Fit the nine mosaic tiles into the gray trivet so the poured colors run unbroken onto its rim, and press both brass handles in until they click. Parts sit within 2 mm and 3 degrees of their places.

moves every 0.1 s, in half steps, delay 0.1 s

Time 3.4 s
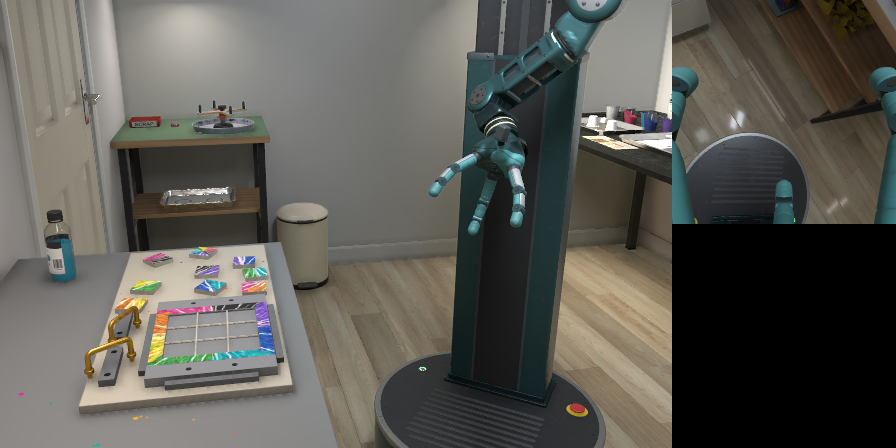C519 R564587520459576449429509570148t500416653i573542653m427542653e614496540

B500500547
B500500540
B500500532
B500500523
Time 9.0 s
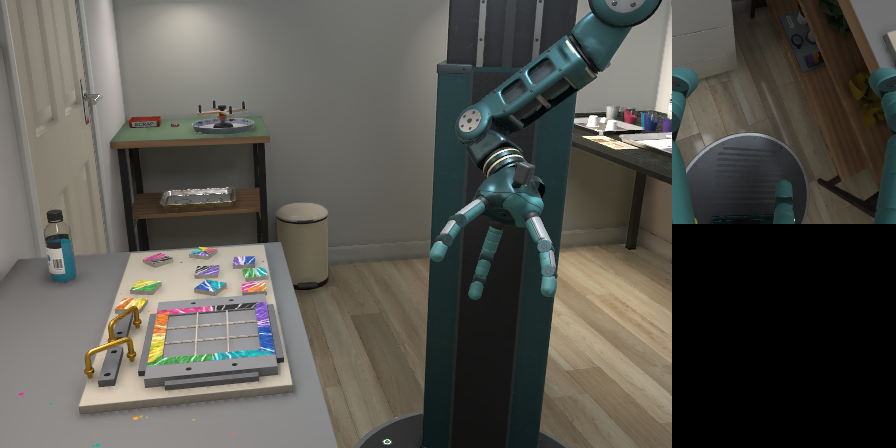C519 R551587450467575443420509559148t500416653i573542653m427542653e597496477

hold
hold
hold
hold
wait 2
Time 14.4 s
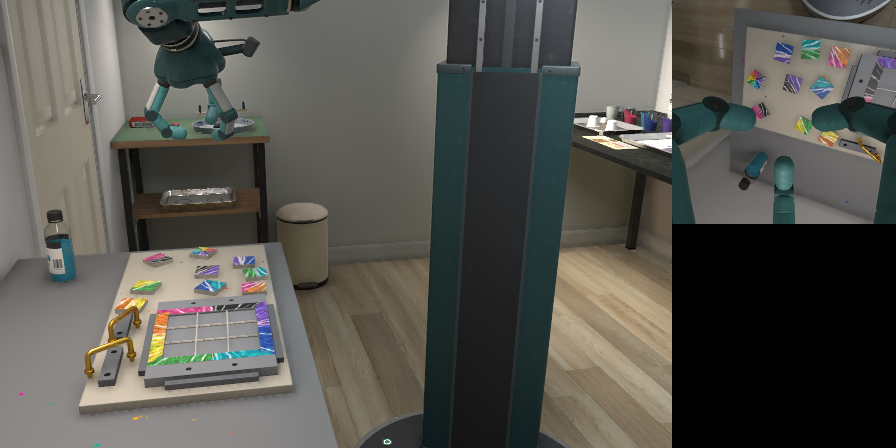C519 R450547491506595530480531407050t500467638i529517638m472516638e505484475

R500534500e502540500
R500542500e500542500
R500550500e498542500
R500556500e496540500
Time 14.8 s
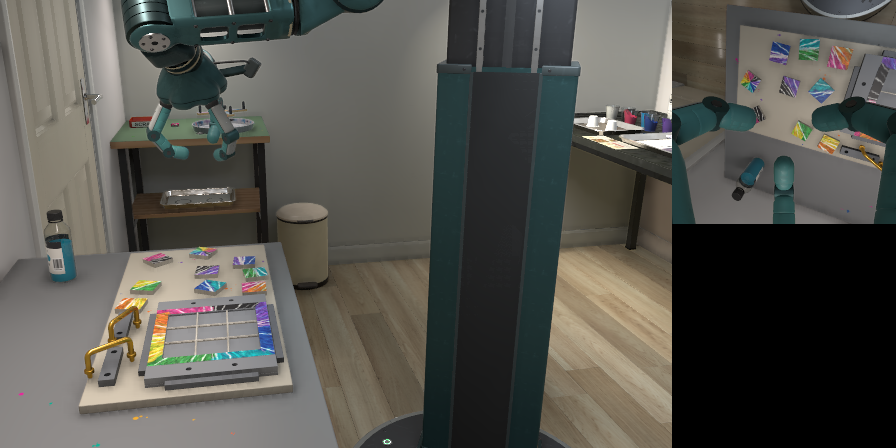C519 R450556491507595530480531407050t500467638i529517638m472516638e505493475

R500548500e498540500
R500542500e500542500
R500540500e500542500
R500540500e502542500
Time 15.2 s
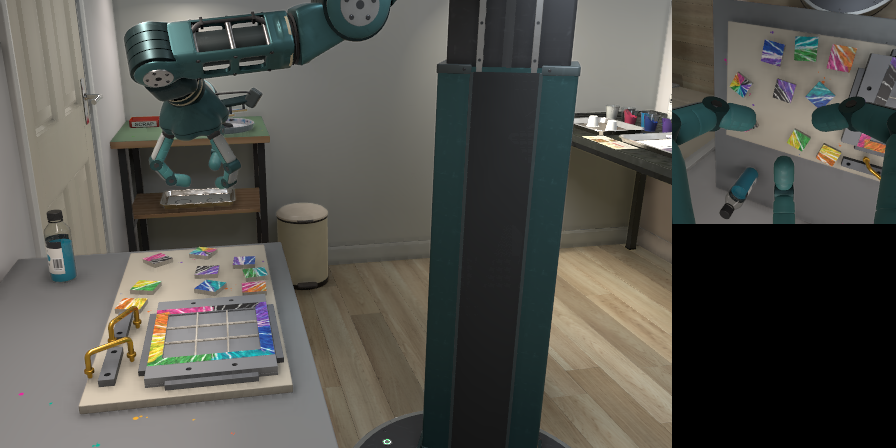C519 R450566491507595530480531407050t500467638i529517638m472516638e505502475

R500540500e500542500
R500538500e502542500
R500540500e500542500
R500544500e500542500
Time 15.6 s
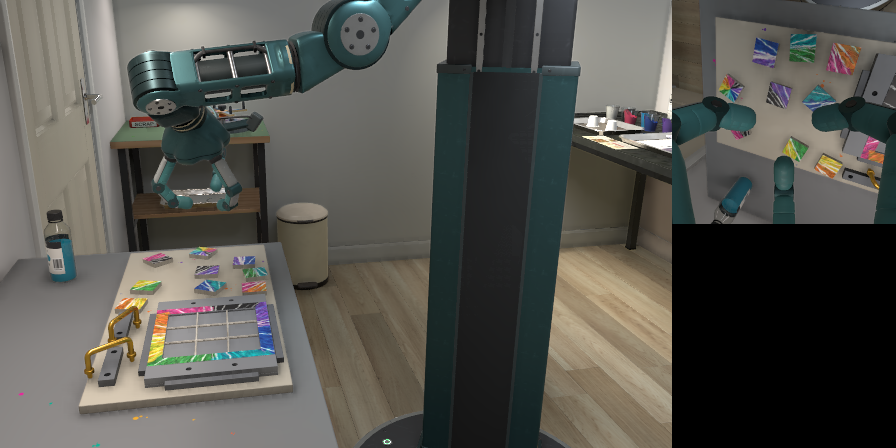C519 R450575491507595530480531407050t500467638i529517638m472516638e505511475

R500544500e500542500
R500538498e502542500
R500538498e502542500
R500542500e500542500
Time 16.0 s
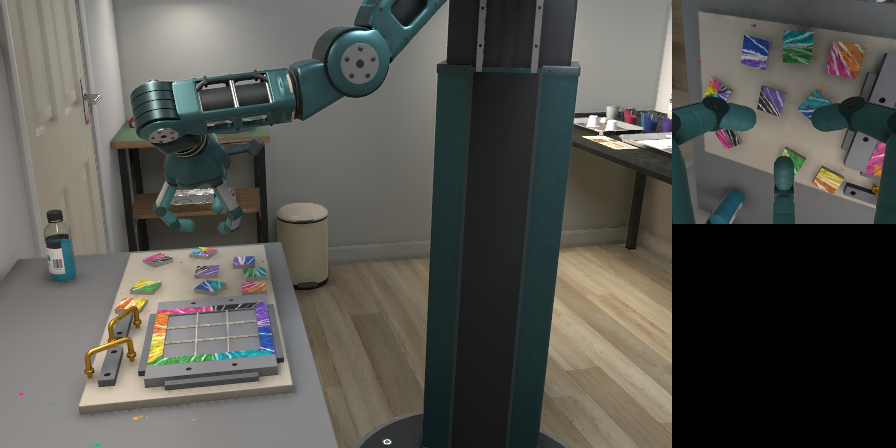C519 R450584491507595530480531407050t500467638i529517638m472516638e505520475

R500542500e500542500
R500542500e500542500
R500540500e502542500
R500540500e502542500
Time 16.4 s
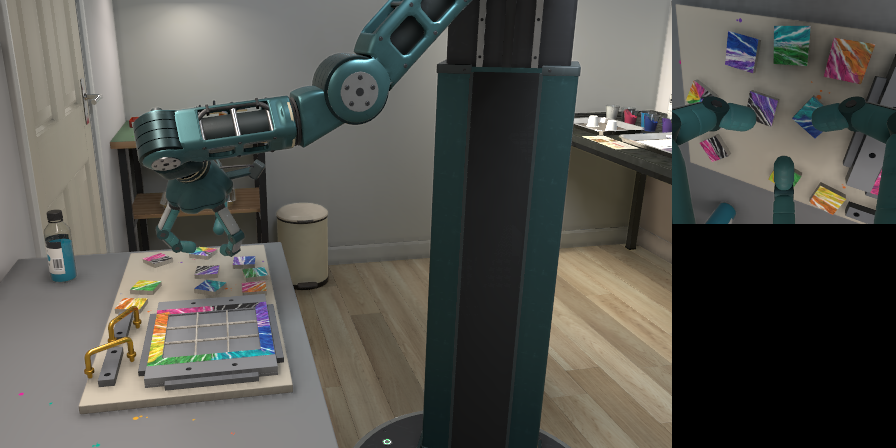C519 R450593491507595530480531407050t500467638i529517638m472516638e505529475

R500540500e502542500
R500534500e502544500
R500524500e504540500
R500514500e502524500
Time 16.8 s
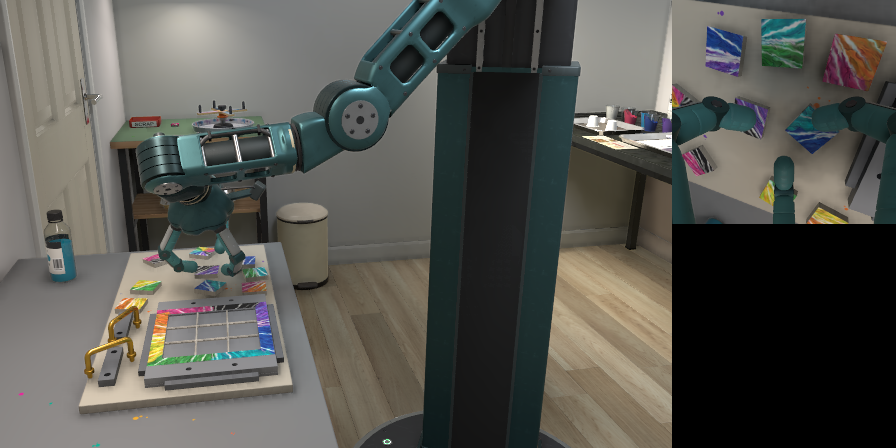C519 R450600491507595530480531407050t500467638i529517638m472516638e505539475

hold
hold
R502512494
R503522490500498500500
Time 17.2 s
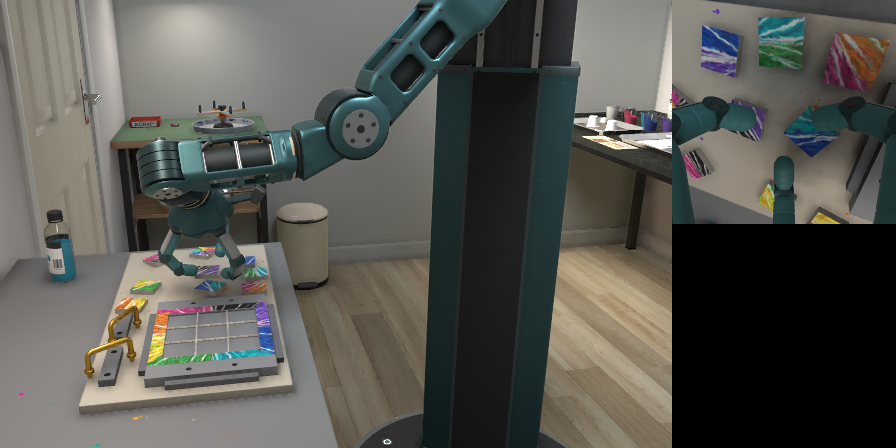C519 R450602490507595530480531407050t500467638i529517638m472516638e505539475

R501522492
R500518496
R500514500
R500508500
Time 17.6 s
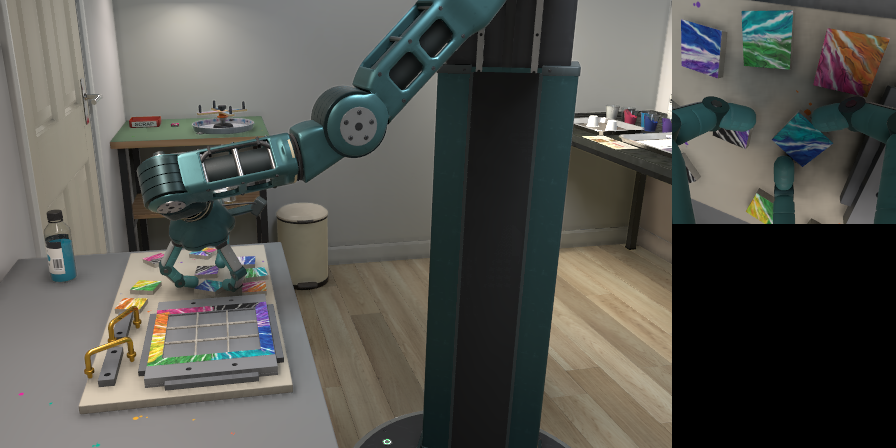C519 R451606489506595530481531407050t500467638i529517638m472516638e504538474

R500504500
hold
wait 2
R500502500t500505499i496498499m504498499
R500506500
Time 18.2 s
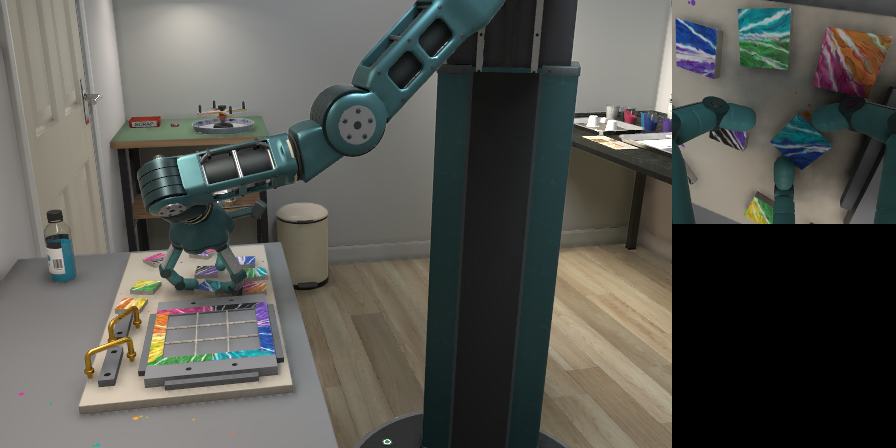C519 R450606489506595530481531407050t500467638i529517638m472516638e504538474

R500506500
R500506500t500502499i499499499m501499499
hold
R502506500t500501500
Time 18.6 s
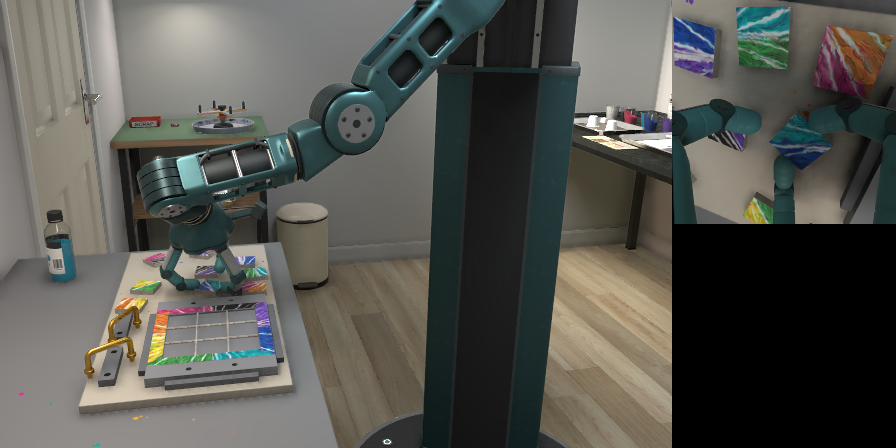C519 R450607489506595530481530407043t500472637i527515637m474515637e503537474

Rt500503499i498499499m502499499
Rt500505498i496497498m505497498
Ri495497498
hold
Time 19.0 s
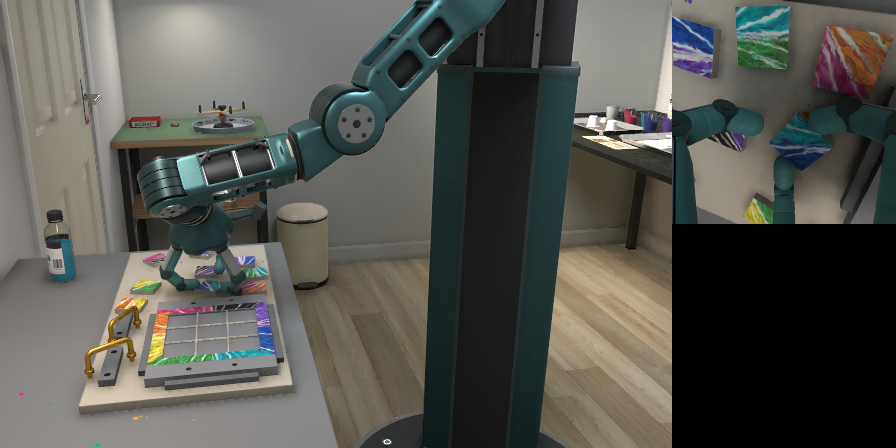C519 R450607489506595530481530407040t500475635i526515636m474515636e504538474

hold
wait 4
R500492500
R500482498500502502500
R497476494493506513500
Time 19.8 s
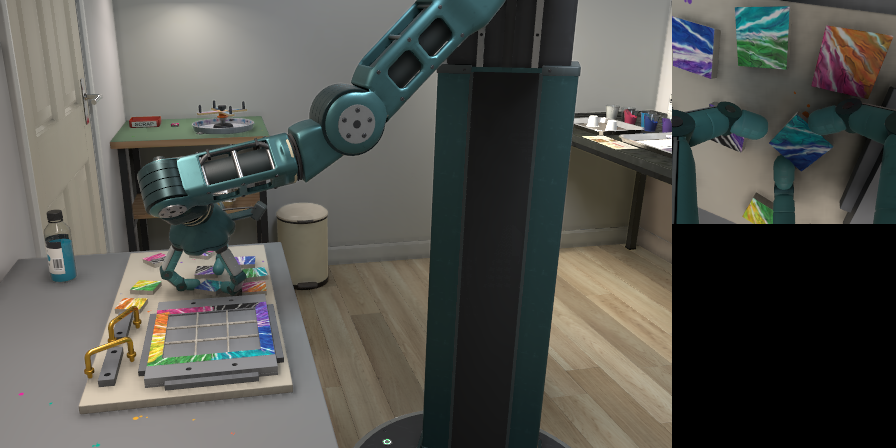C519 R450606489506595530480530407039t500477635i526515636m474515636e505538474

R497478488482512527500
R500484480473516538500
R502486474464518545500
R504486470460522547500
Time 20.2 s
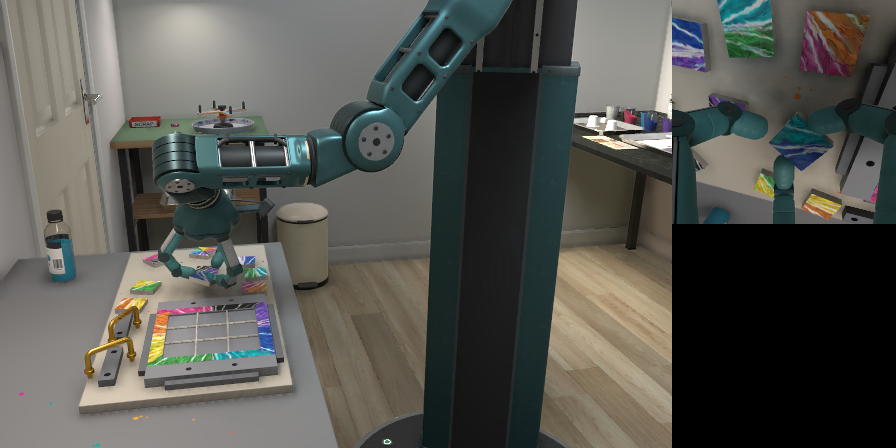C519 R449602485487598515467510406039t500477635i526515636m474515636e517549479

R507486466460526545500
R511484465459532541500
R513484463457536537500
R515484463457540531500
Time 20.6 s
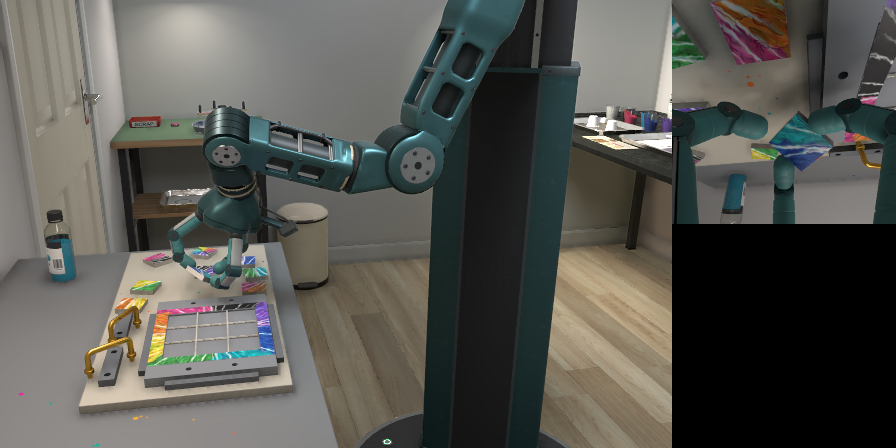C519 R450598477456589493451469418039t500477635i526515636m474515636e531556483

R515484461458544525500
R515486459458546517500
R517490459459548511500
R519492459457550505500
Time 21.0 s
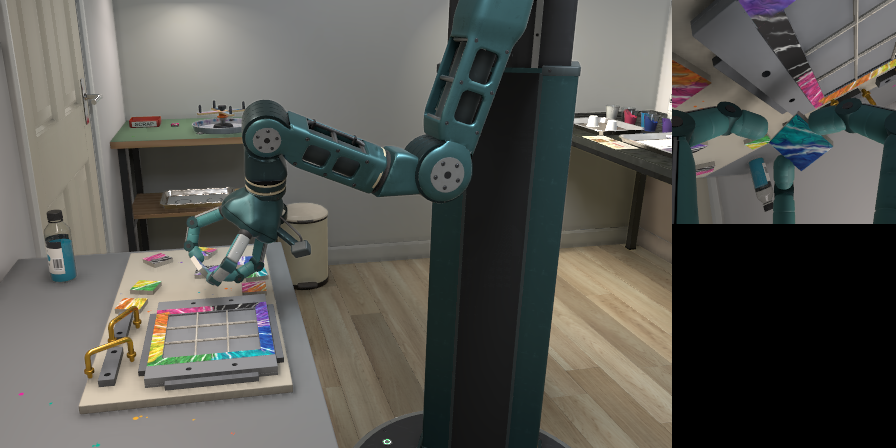C519 R453595468438577485437439452039t500477635i526515636m474515636e540559485

R519494459458552499500
R518496457460552493500
R517500459463552487500
R517502459464552479500
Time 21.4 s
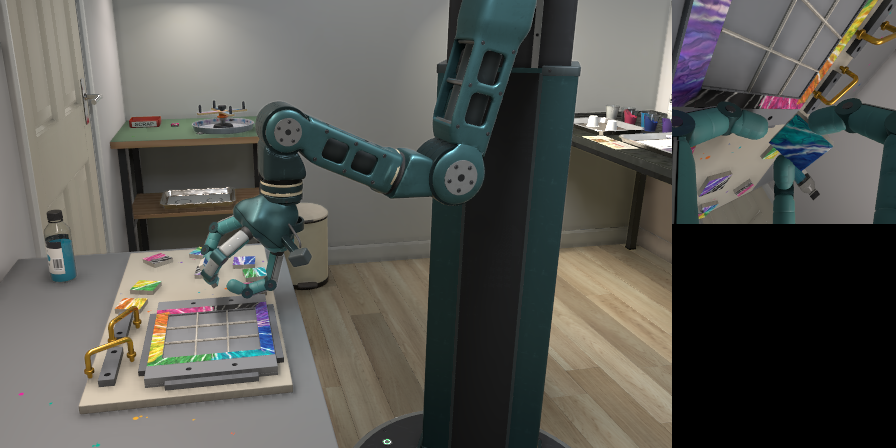C519 R457594459434574488426433498039t500477635i526515636m474515636e542559485

R517502459464550473500
R517504461466548469500
R519504463469546463500
R517504463473546460500
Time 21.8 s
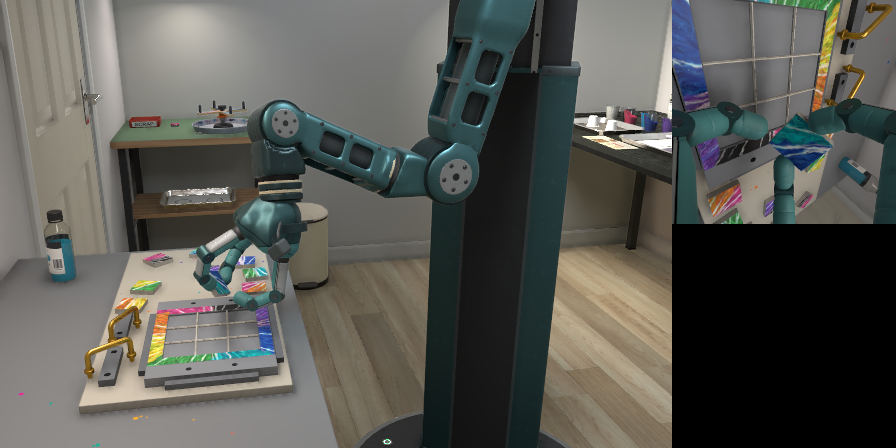C519 R461595450446584491422455542039t500477635i526515636m474515636e537558483

R517504463475544458500
R517506463476542456500
R517506465476542454500
R515506467478542454500
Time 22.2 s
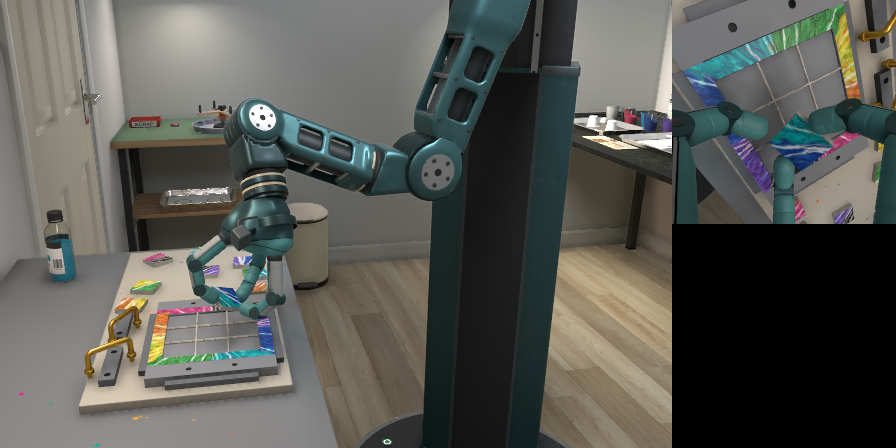C519 R466596442472595487432490572039t500477635i526515636m474515636e530555481

R515506467478540454500
R515508469480538454500
R512510475481536458500
R507514483486528471500
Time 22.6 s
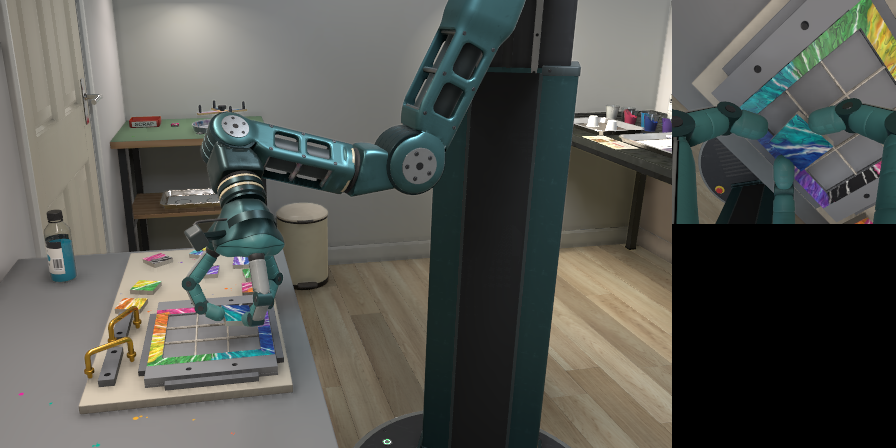C519 R470598435500597476458522588039t500477635i526515636m474515636e525553481

R505518490494518481500
R504514494
R502506498500502498500
hold
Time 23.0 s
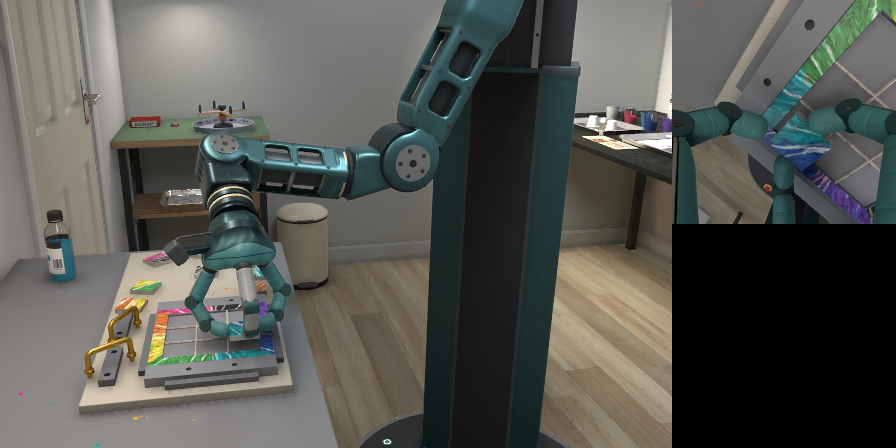C519 R471601433509595471472530591039t500477635i526515636m474515636e525553482

hold
hold
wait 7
R498502498498500500500
R498506498498502500500
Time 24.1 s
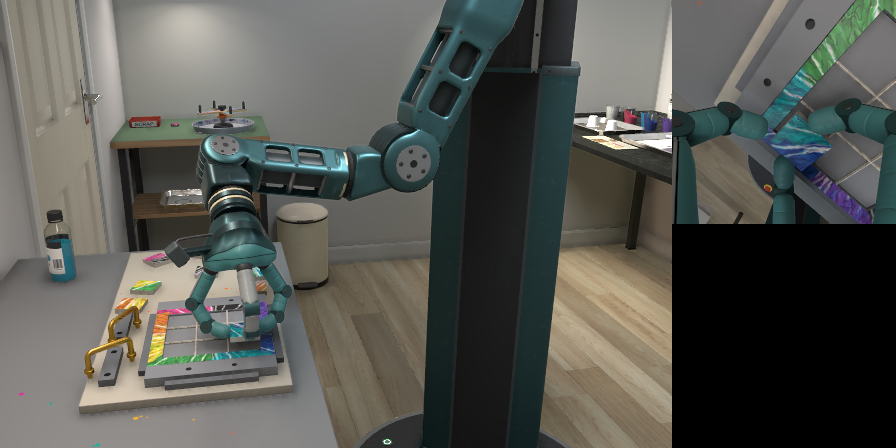C519 R471601433509595471472531591039t500477635i526515636m474515636e525553482

R498510498
R500512500
R500508500
hold
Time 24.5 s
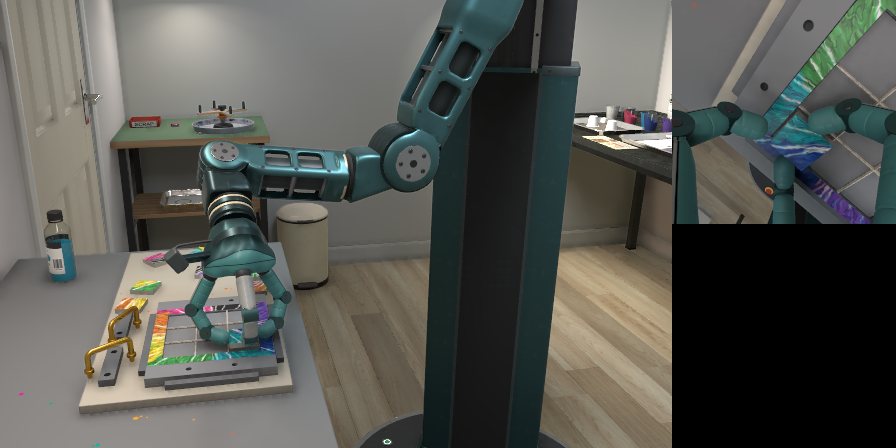C519 R471603432509595470473531591039t500477635i526515636m474515636e525553482

hold
R500500500
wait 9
R500502498
Rt500498501i497498499m503498499
R500498500t500494503i500500501m500500501
R500492500t500490503i502501502m497502502
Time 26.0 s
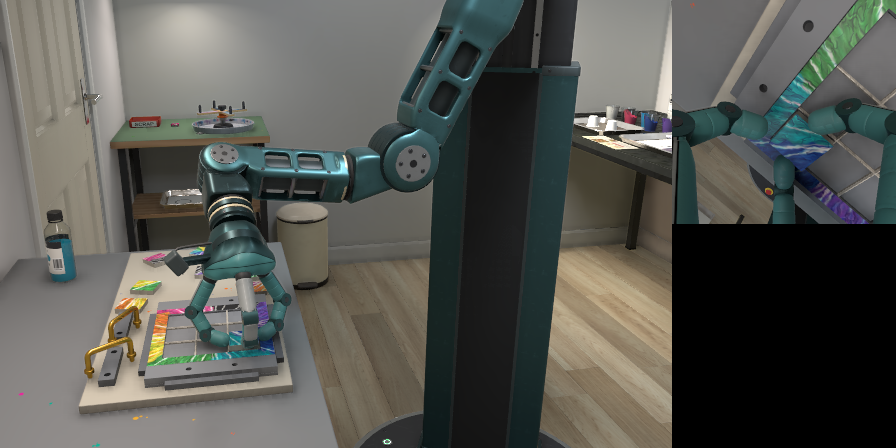C519 R471604432509595471473531591039t500476635i526515636m474515636e525553482

Ri503502502
Rt500495501m497502501
hold
hold
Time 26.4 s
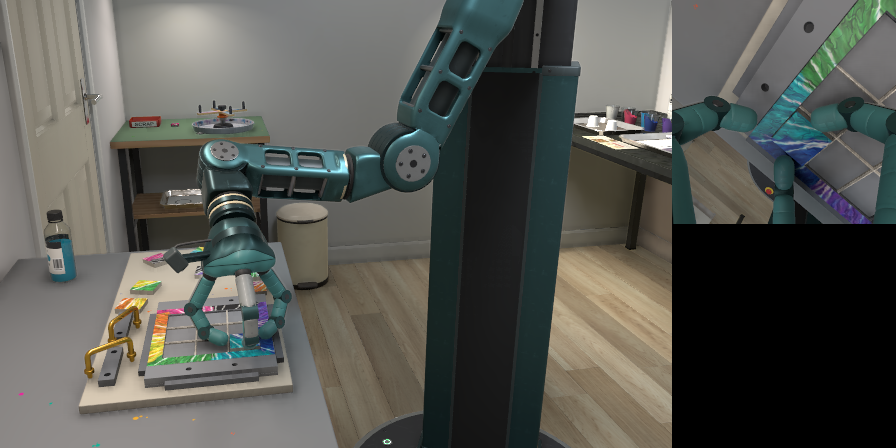C519 R471603432509595470473531591050t500467638i529517638m471517638e525553482

R500488500500500506500
R500476502497498512500
R499470512500496520500
R494468526504492530500
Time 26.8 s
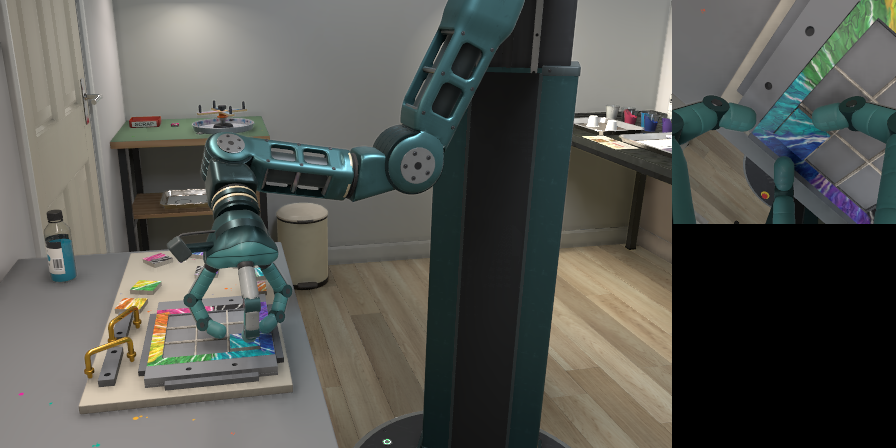C519 R470598433501595470469529591051t500467638i529517638m471517638e528555482

R488472543511486543500
R481478561520480550500
R476484572528474550500
R473488578532472549500
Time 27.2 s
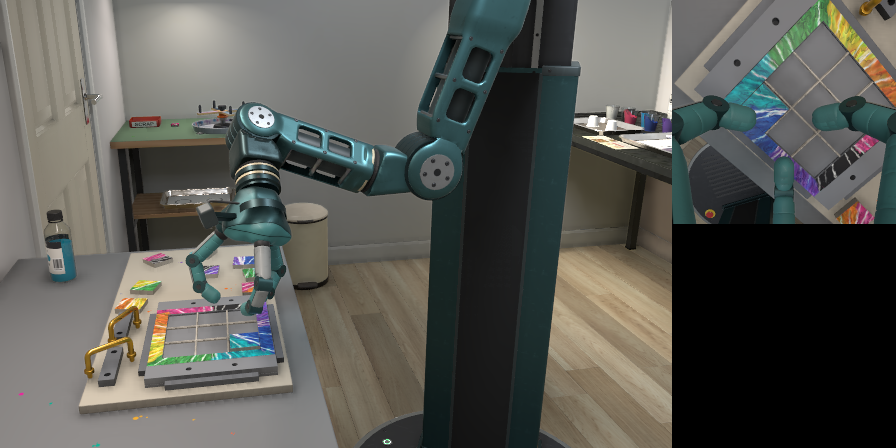C519 R466593446471594481450503587051t500467638i529517638m471517638e535558485

R472490578537470543500
R471492580541468539500
R469494580543466534500
R471498580546466530500
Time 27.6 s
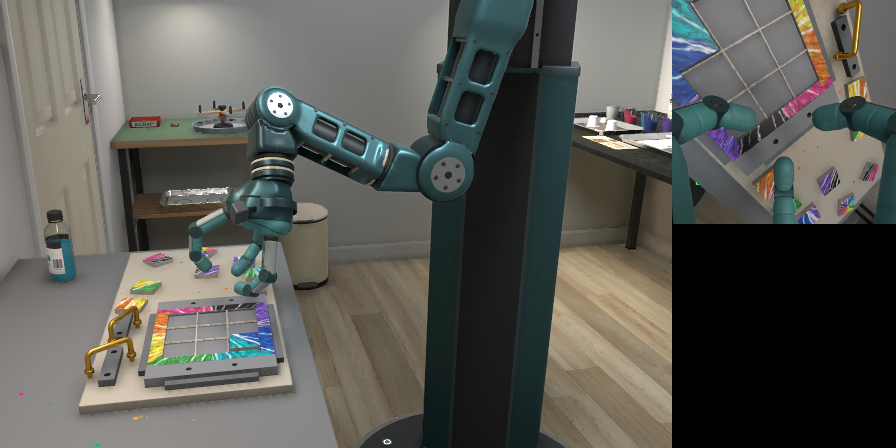C519 R459591463447585496436463567051t500467638i529517638m471517638e539559487

R469498580548464526500
R469500580550464522500
R469500582551464518500
R469502582551462514500
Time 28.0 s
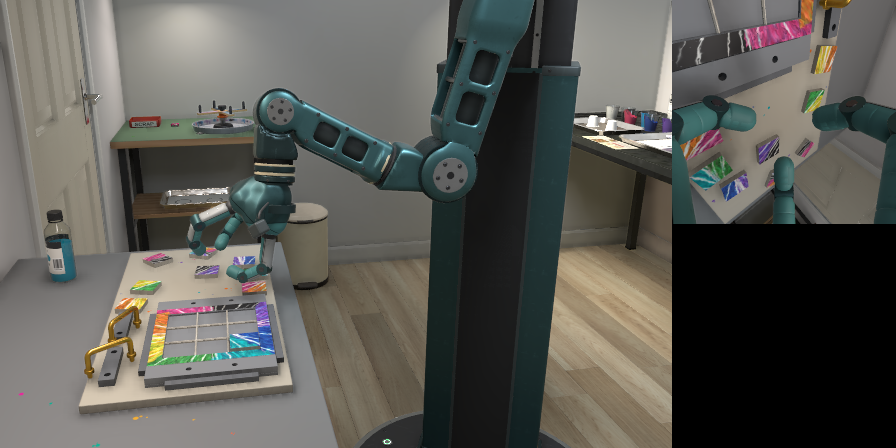C519 R452591482432573509432433530051t500467638i529517638m471517638e541559489

R467502582553460508500
R467504584554462504500
R465506583552462500500
R465508583553460494500
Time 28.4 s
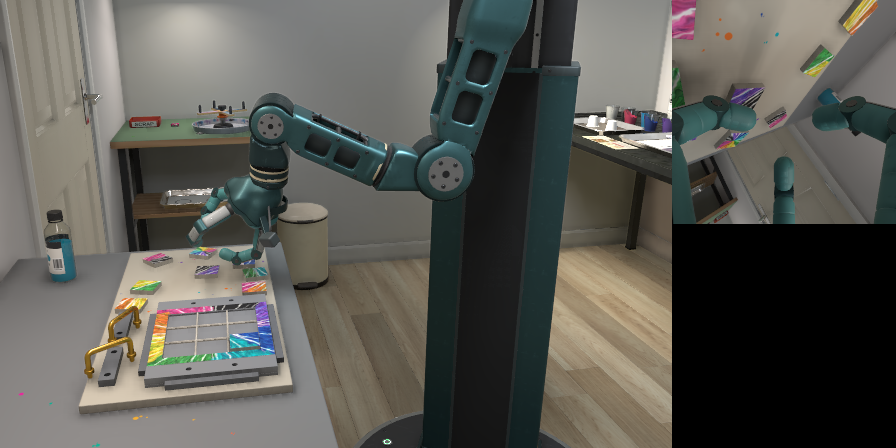C519 R445592500426566514432429482051t500467638i529517638m471517638e539559490

R465510583551460490500
R467512584549462486500
R467516580546464482500
R470522570540468477500
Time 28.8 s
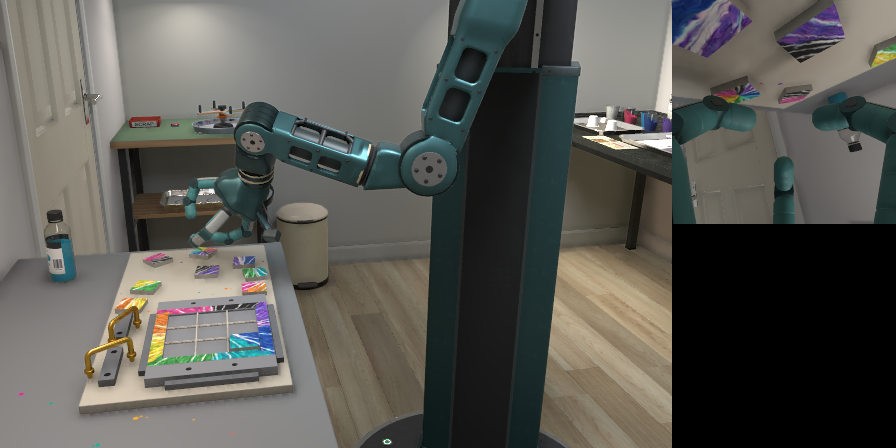C519 R438594518429568517437450440051t500467638i529517638m471517638e533557493

R478528546526478478500
R486530525513488485500
R493518509507496493500
hold
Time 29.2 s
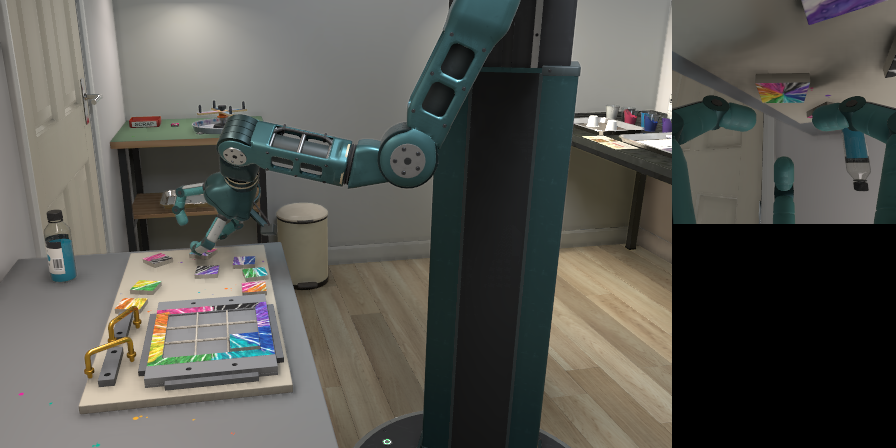C519 R435600525436574519440466428051t500467638i529517638m471517638e528555494

hold
hold
R500510498
R502518498
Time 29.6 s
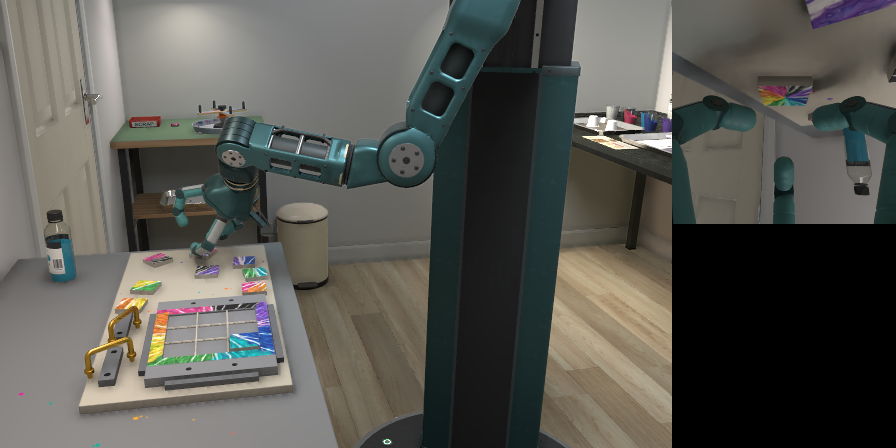C519 R435601525436574519440466428051t500467638i529517638m471517638e527555494

R502518498
R500516500
R500512500
R500506500
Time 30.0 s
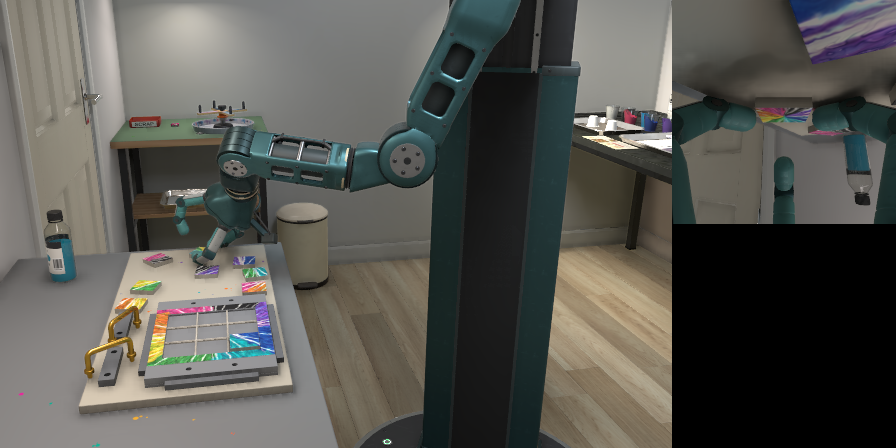C519 R436604525436574519440466428051t500467638i529517638m471517638e528555494

hold
R500504500
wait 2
R500504500500500500500t500505499i496497498m505497498
R500506500
R500506498502500498500
